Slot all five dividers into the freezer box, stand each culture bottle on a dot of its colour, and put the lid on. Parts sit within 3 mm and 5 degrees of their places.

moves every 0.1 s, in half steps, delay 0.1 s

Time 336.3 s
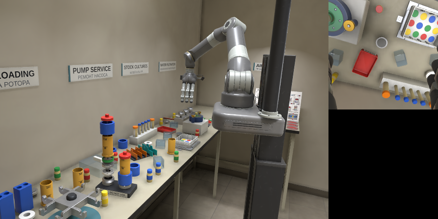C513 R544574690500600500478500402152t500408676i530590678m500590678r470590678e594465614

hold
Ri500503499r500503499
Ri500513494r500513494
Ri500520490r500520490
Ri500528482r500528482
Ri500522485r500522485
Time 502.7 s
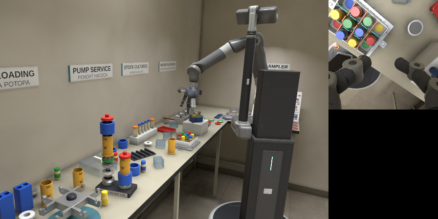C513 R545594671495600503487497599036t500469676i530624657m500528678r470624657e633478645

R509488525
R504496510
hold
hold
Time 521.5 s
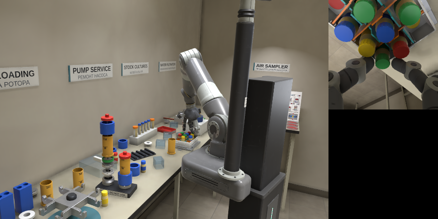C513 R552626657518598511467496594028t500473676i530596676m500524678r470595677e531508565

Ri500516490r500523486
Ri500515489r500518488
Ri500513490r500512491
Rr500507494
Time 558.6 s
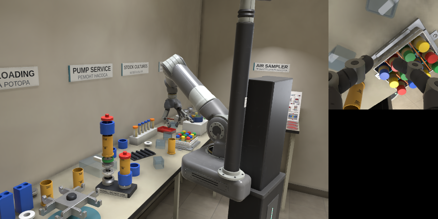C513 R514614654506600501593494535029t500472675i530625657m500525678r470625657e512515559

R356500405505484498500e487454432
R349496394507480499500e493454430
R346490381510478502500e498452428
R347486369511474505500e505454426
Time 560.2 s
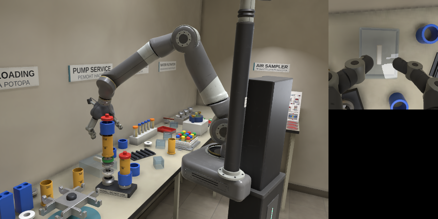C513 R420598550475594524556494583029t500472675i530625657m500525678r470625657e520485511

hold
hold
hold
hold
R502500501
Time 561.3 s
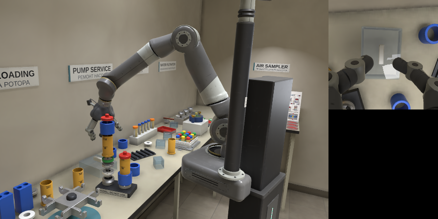C513 R420601550474594523556495583029t500472675i530625657m500525678r470625657e520485511

R502568501
R502558501
R500540500502498501500
R502520501
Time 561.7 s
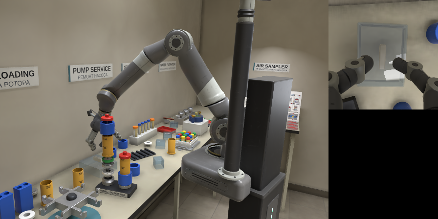C513 R420614550474594523555495583029t500472675i530625657m500525678r470625657e514489512

R502506501500500500500
hold
hold
R500514500
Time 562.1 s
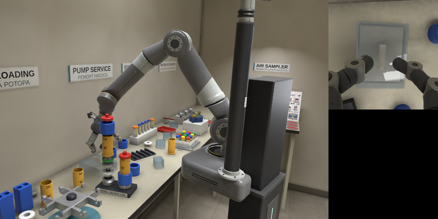C513 R420616550474594523555495583029t500472675i530625657m500525678r470625657e512490512

R501530503500502500500
R501544503
R500546500500502500500
R500538500
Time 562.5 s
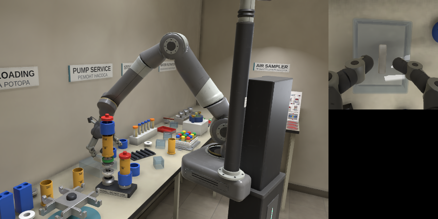C513 R420623550475594523556495583029t500472675i530625657m500525678r470625657e509492512

R500528500
R502514501
hold
hold
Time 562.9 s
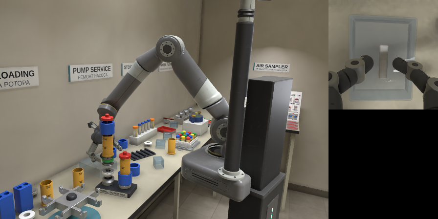C513 R420628550475594523556494583029t500472675i530625657m500525678r470625657e505495512

Rt500503500m500497500
Rt500504500m500496500
Rm500496500
Rt500504500m500496500
Rt500504500m500496500
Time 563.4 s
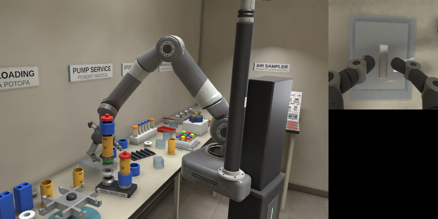C513 R420628550475594524556495583023t500475675i530625657m500522678r470625657e506495512

Rt500504500m500496500
Rt500504500m500496500
Rt500504500m500496500
Rt500504500m500496500
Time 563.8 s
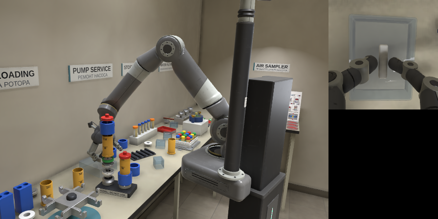C513 R420628550475594523556495583015t500479675i530625657m500518678r470625657e506495512

Rt500504500m500495500
Rt500503499m500494498
Rt500510496i500496503m500483492r500496503
Rt500517492i500493506m500472486r500492506
Rt500519491i500493506m500471484r500492507
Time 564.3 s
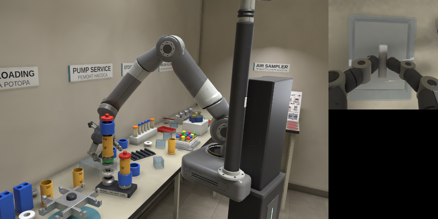C513 R420628550475594523556495583009t500482675i530622659m500514678r470622659e506495512

Rt500520491i500492506m500470485r500492506
Ri500492506r500492506
Ri500492506r500492506
Ri500492505r500492505
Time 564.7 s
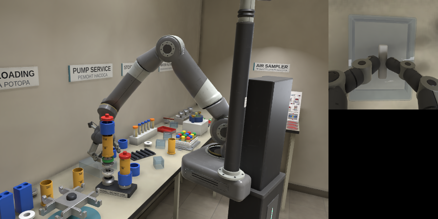C513 R420628550475594523556495583007t500483675i530613666m500514677r470612667e505495512

Ri500492505r500492505
R500496500i500493504
R500476500i500492504r500494503
R502454501
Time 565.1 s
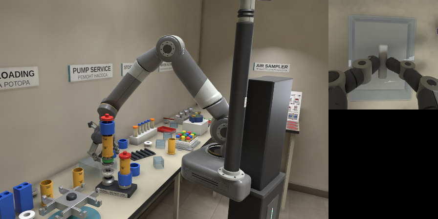C513 R420627550475594523556494583007t500483675i530605672m500514677r470604672e506495512

R516434513500498500500i500494503r500495502
R536426528500494500500i500494503r500495502
R560430549500486500500r500495502
R578442563498478499500
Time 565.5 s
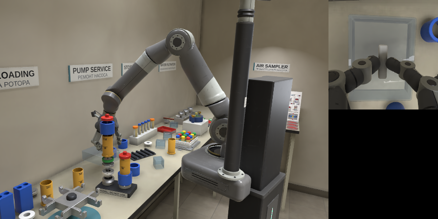C513 R426613555473594523553494584007t500483675i530597676m500514677r470598675e515488513

R581456566498474499500
R574468561500470500500
R571474558500468500500
R571476558498468499500
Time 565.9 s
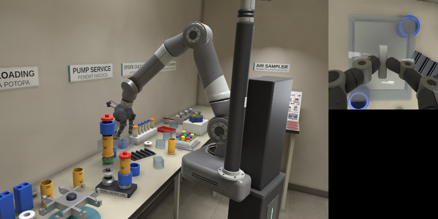C513 R442604569469594517534495594007t500483675i530595676m500514677r470596676e533481519

R571476558498466499500
R571476558500464500500
R572476561501464498500
R575476564501462498500
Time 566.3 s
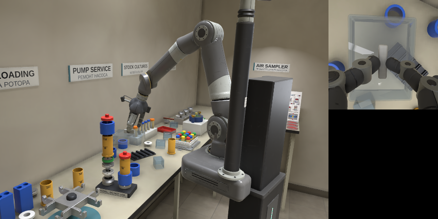C513 R458599582466594508509495599007t500483675i530595676m500514677r470596676e544479523

R581476566500460500500
R585476570500458500500
R590478575500458500500e527512544
R593484578501456498500e527516555
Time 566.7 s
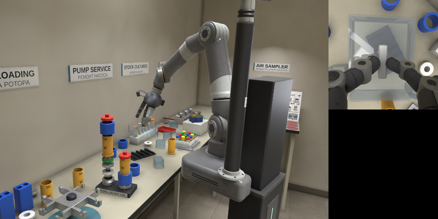C513 R476593597465594497478494597007t500483675i530595676m500514677r470596676e550479528

R595492579501454498500
R595498579500454500500
R595506579498454499500
R595512579499454497500
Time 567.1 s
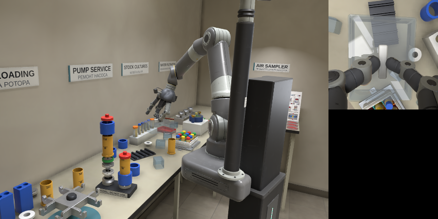C513 R497591614468594486446494584007t500483675i530595676m500514677r470596676e556484541

R592520580501454498500
R593524578502456501500
R594526576500462500500
R590528575501466498500
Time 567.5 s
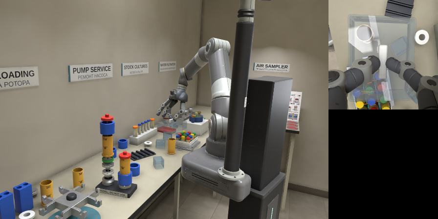C513 R519596632475594476421494561007t500483675i530595676m500514677r470596676e562494558

R584532570501474498500
R578532563501484498500
R559526546
R537520531502498501500
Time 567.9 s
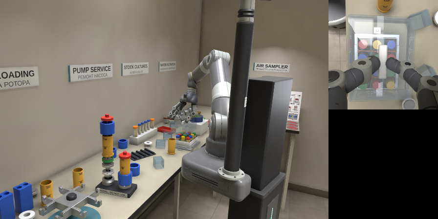C513 R537603647480594471412495547007t500483675i530595676m500514677r470596676e567507573

R514510512
R503502503
R500498500501500498500
hold
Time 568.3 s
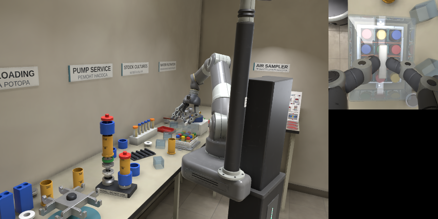C513 R540605650479594472412495546007t500483675i530595676m500514677r470596676e568511576

R500502500
R497514501
R497528503502502501500
R497536503
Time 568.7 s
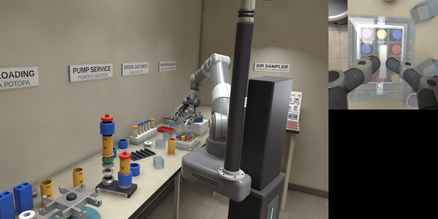C513 R540607650480594472412495546007t500483675i530595676m500514677r470596676e568512576

R500536500
R500530500
R500524500
R500518500
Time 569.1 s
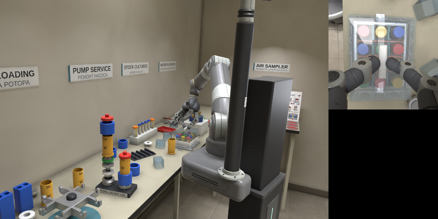C513 R540614650479594472412494547007t500483675i530595676m500514677r470596676e568514578

R500516500
R500516500
R500516500
hold
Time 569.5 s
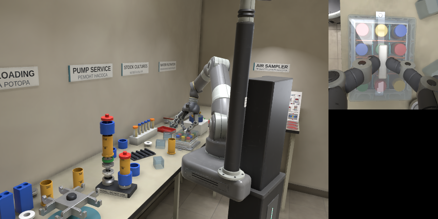C513 R540618650479594473412494547007t500483675i530595676m500514677r470596676e568516579

hold
hold
R501500498t500510496m500484493
Rt500499500m500499500
Rt500498500m500501500
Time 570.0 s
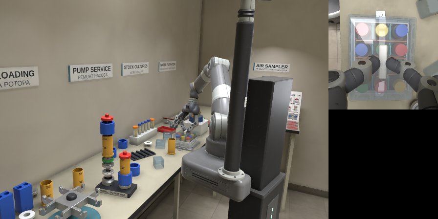C513 R540619650479594473412494547008t500483675i530595676m500514677r470596676e569516579

Rt500497500m500502500
Rt500497500m500503500
Rt500492500i500508496m500509500r500508496
Rt500492500i500517491m500509500r500516491
Rt500494500i500523486r500517490
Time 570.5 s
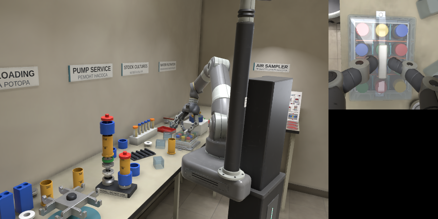C513 R540619650479594473412494547017t500478675i530596676m500519678r470597675e569516579

Ri500519487r500516490
Ri500512491r500513491
Ri500508493r500510492
Rr500507494
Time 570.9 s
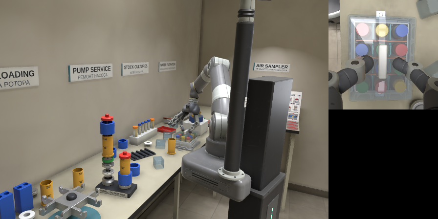C513 R540619650479594473412494547029t500473675i530619662m500525678r470617663e569516579

Ri500503497r500505496
hold
R500488500
R500468500i500501499
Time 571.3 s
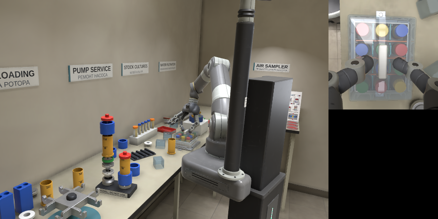C513 R540619650479594473412494547030t500473675i530624658m500526678r470625657e569516579

R499442497
R501418492
R502404486
R504400480
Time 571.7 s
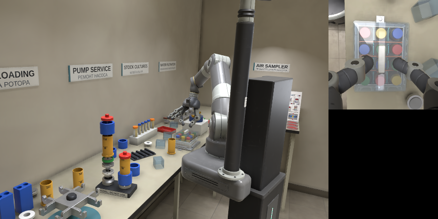C513 R540607649479594473412494547030t500473675i530624657m500526678r470625657e568511575

R503412482
R504436486
R503464493
hold
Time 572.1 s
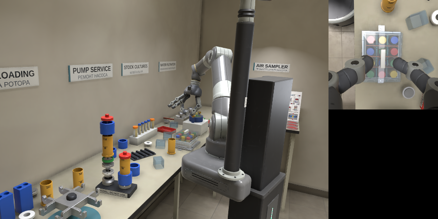C513 R541588646479594473412494547030t500473675i530625657m500526678r470625657e568503568

hold
hold
hold
hold
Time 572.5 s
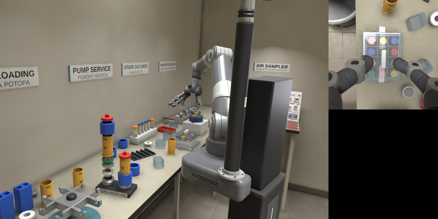C513 R541587645479594473412494547030t500473675i530625657m500526678r470625657e568503568

hold
hold
hold
hold
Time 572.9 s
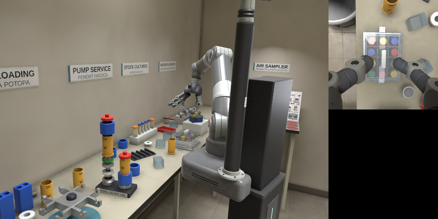C513 R541587645479594473412494547030t500473675i530625657m500526678r470625657e568503568

hold
hold
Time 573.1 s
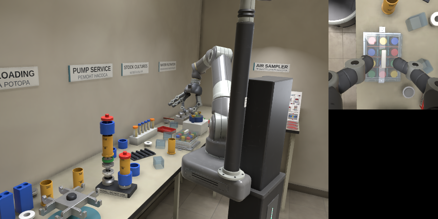C513 R541587645479594473412494547030t500473675i530625657m500526678r470625657e568503568

hold
hold
hold
hold
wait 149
done
